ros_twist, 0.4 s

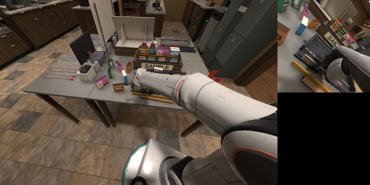R 483 325 25, 11 -17 -98, 96 28 6, 1, tips 21 54 176, 34 77 178, 9 77 178, -14 61 79, -31 60 72. Base. Camera 10 189 582, 58 26 -77, 41 -91 0

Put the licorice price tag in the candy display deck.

twist: {linear: {x: 0.000, y: 0.000, z: 0.000}, angular: {x: 0.00, y: 0.00, z: 0.00}}
gripper: {position: 0.011}
thumb: {thumb_x: 0.000, thumb_y: -0.013, thumb_z: 0.001}
index: {index_x: 0.000, index_y: 0.018, index_z: 0.000}
middle: {middle_x: 0.000, middle_y: 0.013, middle_z: 0.000}
ring: {ring_x: 0.001, ring_y: -0.006, ring_z: 0.013}
little: {little_x: 0.000, little_y: -0.003, little_z: 0.010}
cmd_vel: {linear: {x: 0.000, y: 0.000}, angular: {z: 0.000}}
